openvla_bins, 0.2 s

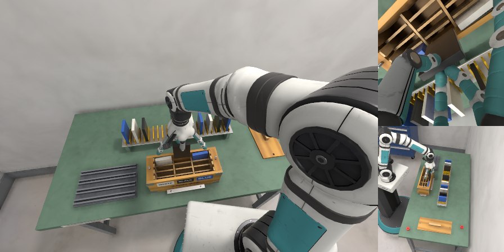R -32 74 706, -2 62 78, -15 -77 62, 11, tips 0 -14 146, 94 -31 143, 8 11 146, -8 11 146, -94 -31 144. Base. Camera 826, 0 -62 -79

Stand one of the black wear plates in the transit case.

128 147 152 128 128 128 0 128 128 128 128 128 128 128 128 128 128 128 128 128 128 128 128 128 128
